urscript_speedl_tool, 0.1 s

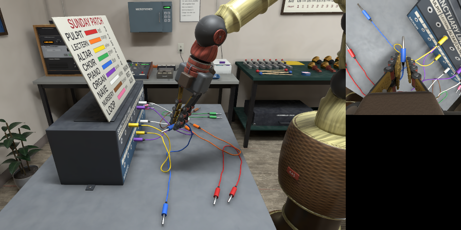R 9 309 618, -32 95 6, -73 -28 63, 12. Base. Camera 494, 0 42 91, 100 1 0

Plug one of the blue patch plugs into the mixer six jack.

speedl(in_tool([-0.077, 0.198, 0.067, -0.50, -0.42, 0.97]), a=5)
rq_move(254)
set_base([0.000, 0.000, 0.00])
